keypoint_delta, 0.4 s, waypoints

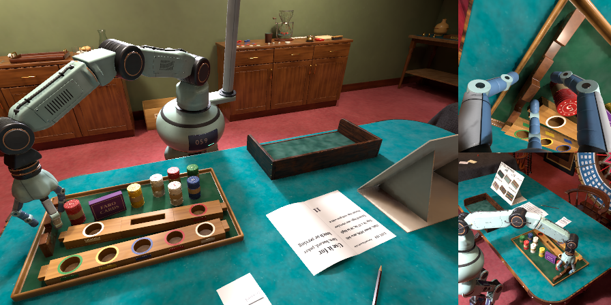R -493 507 516, 0 100 0, 92 0 38, 61, tips 0 -38 147, 33 19 147, -34 19 147. Base. Camera 558, -1 51 86, 100 2 0

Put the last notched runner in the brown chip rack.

R500510501496501497504501500t500500500i500500500m500500500 B500500500
